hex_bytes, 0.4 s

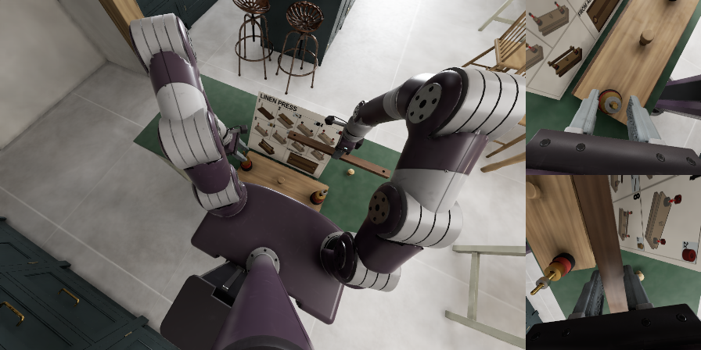R 298 622 338, 0 100 -1, 45 0 89, 31. L -81 674 360, 47 88 -5, -12 0 -99, 42. Base. Camera 860, 0 93 36, 100 0 0

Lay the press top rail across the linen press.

800800800800800800FFF7E380365E8008008008CB800800800
